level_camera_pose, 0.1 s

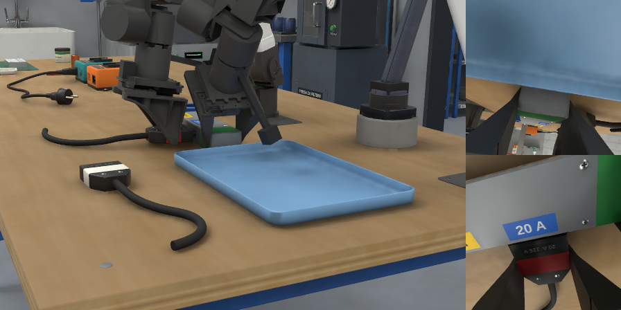R -103 228 1045, -14 99 -6, 36 -1 -93, 54. L -14 227 995, -22 78 58, -93 2 -37, 52. Camera 243, 0 24 97, 100 0 0
R474557511486599494536499407054 L496557499478578558407502463052

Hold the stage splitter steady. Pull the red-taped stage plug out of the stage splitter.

R474557512487599495536500407044 L497557499478578558407501463042
